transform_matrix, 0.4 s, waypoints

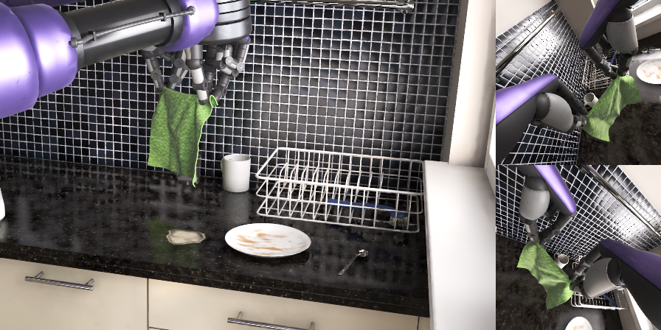R 800 311 317, 1 0 -100, 91 42 1, 0, tips 27 67 218, 43 90 220, 11 92 219, -18 75 98, -39 73 89. L 779 508 315, 0 0 -100, -97 23 0, 0, tips 26 -66 219, 42 -90 220, 10 -90 220, -18 -75 98, -39 -73 89. Camera -12 -1170 614, 52 81 -27, 85 -53 4
right matrix: -0.422 0.907 0.005 0.800 0.907 0.422 0.005 0.311 0.002 0.007 -1.000 0.317; gripper: 0.000; thumb: 0.027 0.067 0.218; index: 0.043 0.090 0.220; middle: 0.011 0.092 0.219; ring: -0.018 0.075 0.098; little: -0.039 0.073 0.089
left matrix: -0.229 -0.974 -0.002 0.779 -0.974 0.229 0.001 0.508 -0.001 0.002 -1.000 0.315; gripper: 0.000; thumb: 0.026 -0.066 0.219; index: 0.042 -0.090 0.220; middle: 0.010 -0.090 0.220; ring: -0.018 -0.075 0.098; little: -0.039 -0.073 0.089

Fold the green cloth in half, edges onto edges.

right matrix: -0.422 0.907 0.000 0.801 0.907 0.422 0.001 0.311 0.001 0.001 -1.000 0.317; thumb: 0.028 0.093 0.209; index: 0.039 0.077 0.216; middle: 0.010 0.082 0.215; ring: -0.018 0.075 0.097; little: -0.038 0.073 0.089
left matrix: -0.242 -0.970 0.003 0.778 -0.970 0.242 -0.005 0.509 0.004 -0.004 -1.000 0.315; thumb: 0.028 -0.093 0.210; index: 0.038 -0.077 0.216; middle: 0.010 -0.078 0.214; ring: -0.018 -0.075 0.097; little: -0.038 -0.073 0.089
